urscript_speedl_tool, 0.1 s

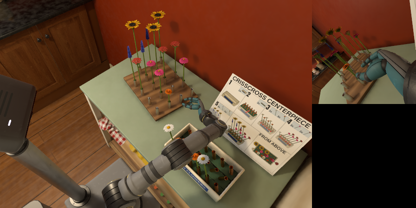R 142 874 638, -91 18 38, 40 9 91, 11, tips 13 22 105, 13 56 105, 6 36 62. Base. Camera 1017, -1 81 58, 100 1 0

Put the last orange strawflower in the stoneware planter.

speedl(in_tool([-0.007, 0.063, 0.107, 0.23, 0.03, -0.13]), a=5)
rq_move(220)
set_thumb([0.000, 0.000, 0.000])
set_index([0.000, 0.000, 0.000])
set_middle([0.000, 0.000, 0.000])
set_base([0.000, 0.000, 0.00])
